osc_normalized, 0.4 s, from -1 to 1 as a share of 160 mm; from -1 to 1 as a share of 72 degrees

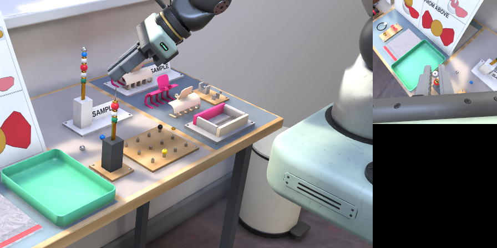R 430 273 218, 46 54 -70, 76 -65 0, 11. Camera -262 952 647, 53 -70 -48, -75 -65 11

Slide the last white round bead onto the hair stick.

[-0.006, -0.009, -0.099, 0.000, 0.000, 0.000, 0.85]
